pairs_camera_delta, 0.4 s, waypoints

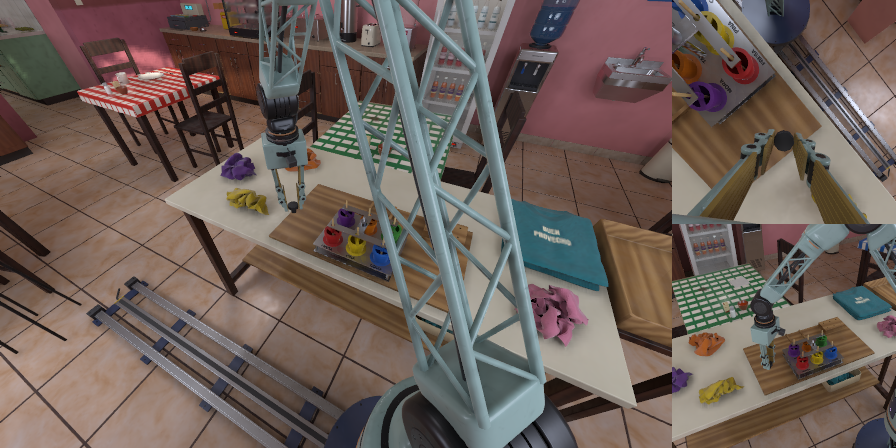R -150 -75 890, -1 71 71, -97 17 -18, 36. Base. Head -22 44. Camera 700, 0 -71 -70

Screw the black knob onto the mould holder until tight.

position x=+89 y=-1 z=-51 rotation rx=-0.4 ry=-17.4 rz=-17.8 grip=-10 | base forward=+0 left=+0 turn_left=+0.0 | head pan=+0.1 tilt=+0.0
